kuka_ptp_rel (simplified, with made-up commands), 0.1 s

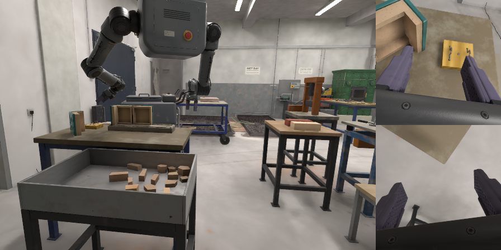R joints 15 2 13 85 5 -99 59, 512 -345 948, 2 3 -100, 97 23 3, 94. L joints 44 30 -61 70 -6 -85 -75, 656 355 1017, 42 67 -61, 85 -53 0, 68. Torso joints 602. Base. Camera -1106 362 1141, 91 -38 -18, -38 -92 1

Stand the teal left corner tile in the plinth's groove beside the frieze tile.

R: PTP_REL {A1 0.04, A2 0.05, A3 0.04, A4 -0.02, A5 -0.02, A6 -0.01, A7 -0.03}
L: PTP_REL {A1 -0.51, A2 3.38, A3 -1.33, A4 2.15, A5 -0.34, A6 4.02, A7 -0.34}
